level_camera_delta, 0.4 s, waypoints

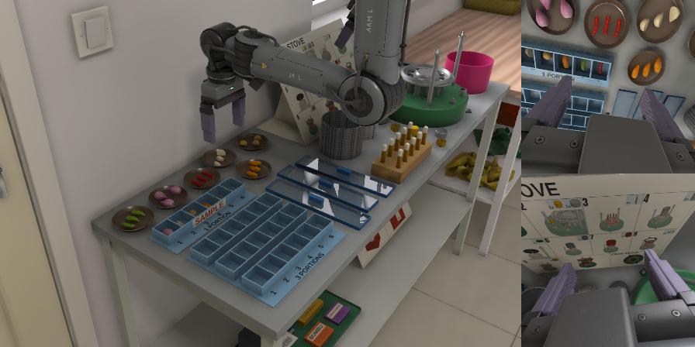R 253 483 1504, -34 87 35, 53 -12 84, 94. L -86 573 1102, 0 100 0, 60 0 80, 94. Base. Camera 739, 0 53 84, 100 0 0

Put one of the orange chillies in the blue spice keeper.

R500500500 L559546571500489500460 B500500500
